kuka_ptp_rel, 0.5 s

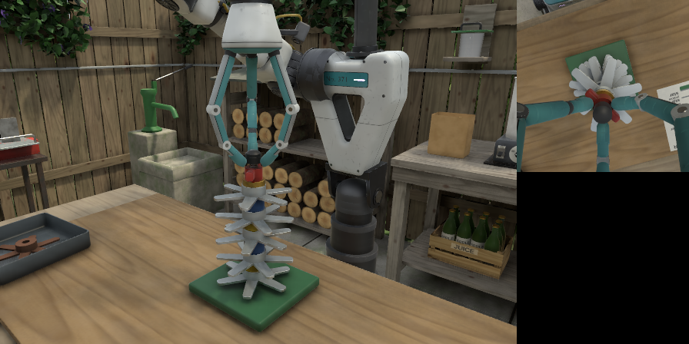R joints 126 8 -94 95 121 -88 38, 500 123 232, 0 0 -100, 68 73 0, 24, tips 0 -20 199, 16 9 198, -15 9 198. Torso joints 292. Base. Camera 873 512 376, -67 -68 -29, -71 70 -1

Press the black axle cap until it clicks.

PTP_REL {A1 1.54, A2 -0.14, A3 0.81, A4 -1.53, A5 1.52, A6 -1.53, A7 -0.79}
GRIP(29.7)
SET_thumb({thumb_x 0.0, thumb_y -2.5, thumb_z 1.0})
SET_index({index_x 2.3, index_y 1.5, index_z 0.8})
SET_middle({middle_x -1.4, middle_y 1.2, middle_z 1.1})
SET_torso({t1 -1.3})
